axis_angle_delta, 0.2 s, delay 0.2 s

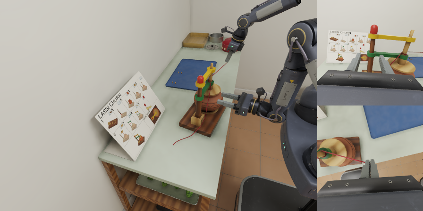R 475 -398 279, 26 -4 -96, -14 -99 0, 2. L 448 -61 245, 99 -14 0, -14 -99 0, 50. Base. Camera 397 665 781, 36 -69 -63, -91 -40 -9

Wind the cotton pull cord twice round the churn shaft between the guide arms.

right position: -7.6 6.6 0.0; rotation: 0.05 1.00 0.03 0.4; gripper: 0.0
left position: 0.0 0.0 0.0
base: 0.0 0.0 0.0
